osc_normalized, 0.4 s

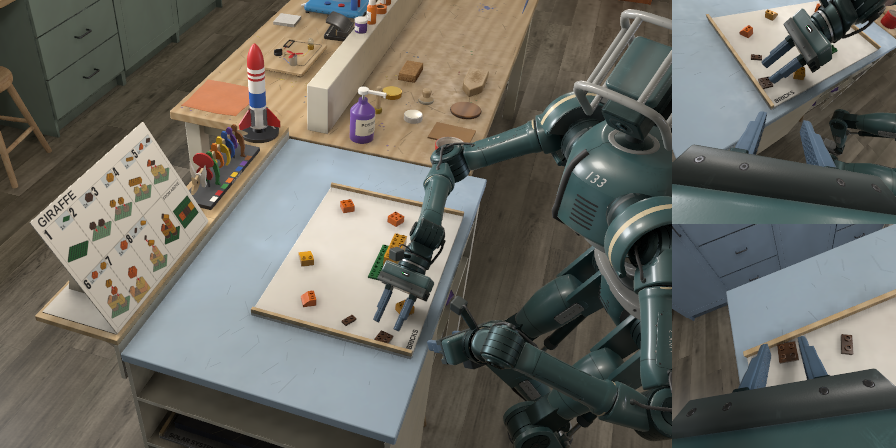R 538 116 56, 48 62 -63, 79 -61 1, 39. L 446 245 122, 26 -71 -66, -94 -34 0, 48. Base. Camera 785 1240 1221, -9 -78 -62, -99 10 2

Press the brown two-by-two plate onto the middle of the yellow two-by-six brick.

[0.028, 0.034, -0.084, 0.000, 0.000, -0.014, 0.29, 0.000, 0.000, 0.000, 0.000, 0.000, 0.000, 0.13, 0.000, 0.000, 0.000]
